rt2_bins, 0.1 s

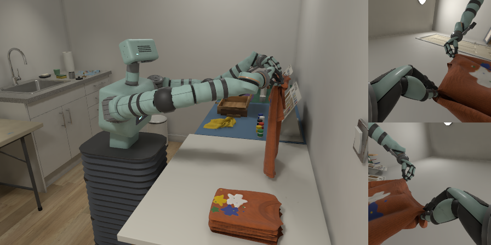R 741 -96 445, 63 54 -55, 12 64 76, 0, tips 15 31 105, 19 43 106, 4 36 103. L 742 128 445, 63 -54 -55, -11 64 -76, 0, tips 13 -33 105, 19 -41 105, 4 -41 106. Base. Camera 673 -1225 690, -26 90 -35, 96 27 -3

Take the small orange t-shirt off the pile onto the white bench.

0 123 123 124 124 124 135 255 128 128 128 128 128 128 128 128 128 124 123 124 132 124 120 255 128 128 128 128 128 128 128 128 128 128 128 128
